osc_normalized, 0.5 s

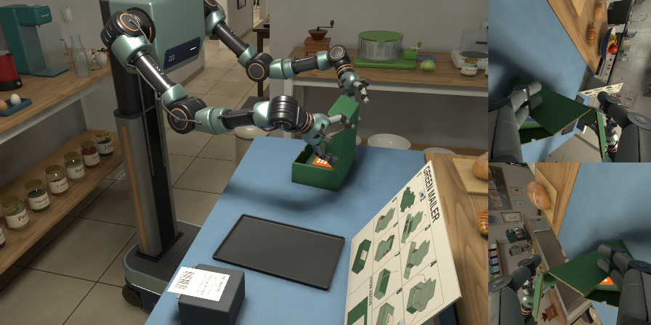R 744 -142 188, 52 65 -56, -37 -42 -83, 86, tips 0 -52 145, 12 51 147, -12 51 147. L 743 127 188, 52 -65 -56, 37 -42 83, 85, tips 0 51 145, 12 -50 147, -12 -51 147. Base. Camera 979 -1250 734, -39 78 -48, 90 43 -3

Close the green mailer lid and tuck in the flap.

[0.004, 0.000, 0.000, 0.000, 0.000, 0.000, -0.37, 0.000, 0.000, 0.000, 0.000, 0.000, 0.000, 0.000, 0.000, 0.000, 0.005, -0.004, -0.003, 0.000, 0.000, 0.000, -0.35, 0.000, 0.000, 0.000, 0.000, 0.000, 0.000, 0.000, 0.000, 0.000, 0.000, 0.000, 0.000]
